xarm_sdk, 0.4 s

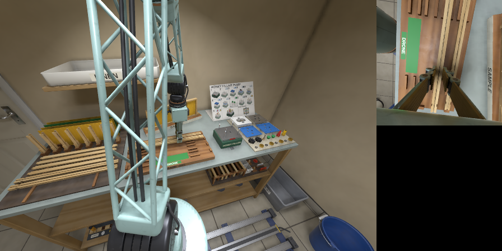R -147 -460 81, 2 1 -100, -2 -100 -1, 21. Base. Head -106 37. Camera -44 126 629, -22 -77 -60, -96 27 0
arm.set_servo_cartesian([-147.3, -459.7, 81.4, -179.7, -1.0, -0.9])
arm.set_gripper_position(102)
base.move(0.0, 0.0, 0.0)
head.move(-105.7, 37.1)

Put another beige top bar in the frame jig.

arm.set_servo_cartesian([-150.7, -460.7, 78.5, -179.8, -0.2, -0.9])
arm.set_gripper_position(50)
